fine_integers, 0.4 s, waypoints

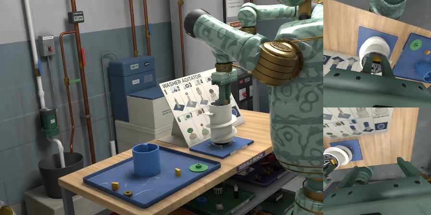R 426 -331 317, 0 0 -100, 0 -100 0, 110. L 410 -83 204, 0 0 -100, 8 100 0, 23. Base. Camera -400 1300 613, 62 -75 -25, -78 -62 -8
42594,-33112,31712,-31412,4,25,11000,41005,-8265,20380,1309,31360,63,2290,0,0,0

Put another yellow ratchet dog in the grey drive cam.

42608,-33101,31761,-31416,3,20,11000,41011,-8231,20343,1310,31365,70,3290,-13,-52,-6
